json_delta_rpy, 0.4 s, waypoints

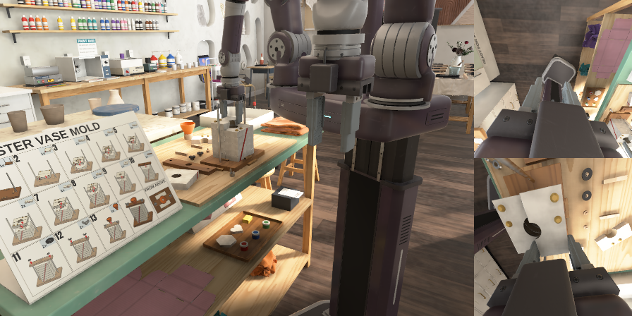R 124 -450 1019, 0 1 -100, 48 -88 0, 55. L 340 289 1156, -1 -1 -100, 35 -94 0, 42. Base. Camera 700 655 1307, -45 -83 -34, -88 48 -3

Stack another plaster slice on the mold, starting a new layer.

{"right": {"position": {"x": 0.5, "y": 0.7, "z": -0.7}, "rotation": {"roll": 0.1, "pitch": 0.1, "yaw": 0.0}, "grip": 0.74}, "left": {"position": {"x": -0.2, "y": 0.2, "z": -0.1}, "rotation": {"roll": 0.0, "pitch": -0.1, "yaw": 0.0}}, "base": {"forward": 0.1, "left": 0.1, "turn_left": 0.0}}
